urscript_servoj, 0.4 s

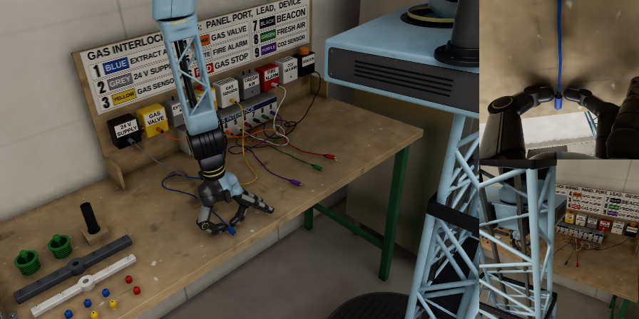R joints -44 75 -5 109 69 8 78, 426 312 5, -10 -4 -99, -24 -97 7, 14, tips 0 -20 158, 30 125 157, 0 17 160, -30 125 157. Torso joints 831. Base. Camera -261 834 757, 65 -55 -53, -69 -72 -9
servoj([-0.7741, 1.3047, -0.0901, 1.8953, 1.2048, 0.1338, 1.3549])
rq_move(232)
set_thumb([0.000, -0.020, 0.158])
set_index([0.030, 0.125, 0.157])
set_middle([0.000, 0.017, 0.160])
set_ring([-0.030, 0.125, 0.157])
set_torso([0.831])
set_base([0.000, 0.000, 0.0000])

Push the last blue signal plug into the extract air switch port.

servoj([-0.7703, 1.3040, -0.0863, 1.8965, 1.2054, 0.1298, 1.3515])
rq_move(244)
set_thumb([0.000, -0.015, 0.158])
set_index([0.030, 0.126, 0.157])
set_middle([0.000, 0.013, 0.160])
set_base([0.000, 0.000, 0.0003])
